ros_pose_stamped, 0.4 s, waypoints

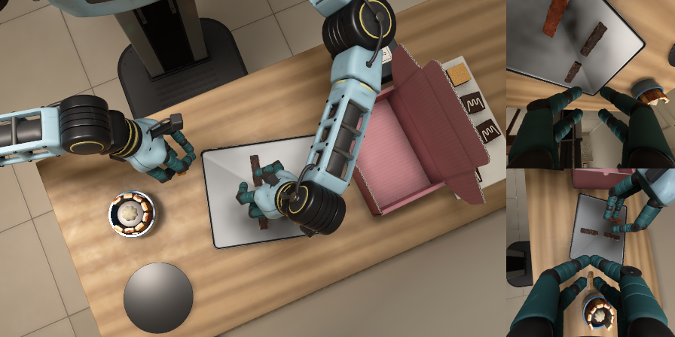R 402 -50 203, 23 42 -87, 97 -9 22, 0, tips 19 -7 130, 19 6 130, -19 10 132, -19 -12 132. L 496 62 133, -35 -27 -90, 35 -93 14, 23, tips 19 20 131, 19 -19 131, -19 -19 130, -19 19 130. Base. Camera 572 14 1060, -12 6 -99, 36 93 1
right_pose: {position: {x: 0.4018, y: -0.0500, z: 0.2034}, orientation: {x: -0.698, y: -0.671, z: -0.239, w: 0.075}}
right_gripper: {position: 0.0000}
right_thumb: {thumb_x: 0.0186, thumb_y: -0.0073, thumb_z: 0.1304}
right_index: {index_x: 0.0186, index_y: 0.0059, index_z: 0.1303}
right_middle: {middle_x: -0.0186, middle_y: 0.0101, middle_z: 0.1316}
right_ring: {ring_x: -0.0186, ring_y: -0.0121, ring_z: 0.1315}
left_pose: {position: {x: 0.4963, y: 0.0621, z: 0.1326}, orientation: {x: 0.960, y: 0.161, z: -0.201, w: 0.108}}
left_gripper: {position: 0.0231}
left_thumb: {thumb_x: 0.0186, thumb_y: 0.0201, thumb_z: 0.1308}
left_index: {index_x: 0.0186, index_y: -0.0192, index_z: 0.1306}
left_middle: {middle_x: -0.0186, middle_y: -0.0192, middle_z: 0.1304}
left_ring: {ring_x: -0.0186, ring_y: 0.0195, ring_z: 0.1304}
base: {forward: 0.0000, left: 0.0000, turn_left: 0.000}

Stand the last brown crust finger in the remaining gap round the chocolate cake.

right_pose: {position: {x: 0.4139, y: -0.1169, z: 0.1957}, orientation: {x: -0.909, y: -0.377, z: -0.171, w: 0.034}}
right_thumb: {thumb_x: 0.0186, thumb_y: -0.0058, thumb_z: 0.1297}
right_index: {index_x: 0.0186, index_y: 0.0027, index_z: 0.1288}
right_middle: {middle_x: -0.0186, middle_y: 0.0031, middle_z: 0.1286}
right_ring: {ring_x: -0.0186, ring_y: -0.0041, ring_z: 0.1287}
left_pose: {position: {x: 0.5242, y: 0.0848, z: 0.1167}, orientation: {x: 0.991, y: 0.057, z: -0.064, w: 0.104}}
left_gripper: {position: 0.0273}
left_thumb: {thumb_x: 0.0186, thumb_y: 0.0217, thumb_z: 0.1315}
left_index: {index_x: 0.0186, index_y: -0.0218, index_z: 0.1314}
left_middle: {middle_x: -0.0186, middle_y: -0.0221, middle_z: 0.1312}
left_ring: {ring_x: -0.0186, ring_y: 0.0220, ring_z: 0.1315}
base: {forward: -0.0001, left: 0.0001, turn_left: 0.000}
